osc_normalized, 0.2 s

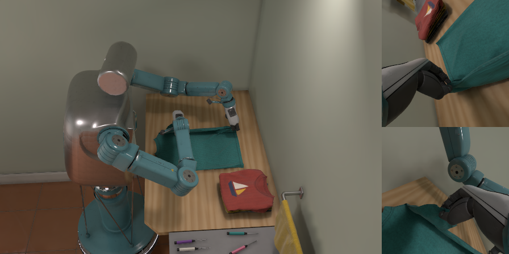R 362 130 872, 2 34 -94, 8 94 34, 0, tips 16 43 122, 21 56 125, 4 53 124. L 645 125 833, 19 29 -94, -26 93 24, 1, tips 16 -41 122, 21 -57 124, 4 -56 124. Base. Camera 221 -1229 2220, 11 70 -71, 99 -14 2

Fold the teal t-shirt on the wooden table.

[-0.004, -0.079, -0.035, 0.051, 0.005, 0.000, 1.00, 0.000, 0.000, 0.000, 0.000, 0.000, 0.000, 0.000, 0.000, 0.000, -0.002, -0.038, -0.017, 0.030, -0.016, -0.006, 1.00, 0.000, 0.000, 0.000, 0.000, 0.000, 0.000, 0.000, 0.000, 0.000, 0.000, 0.000, 0.000]
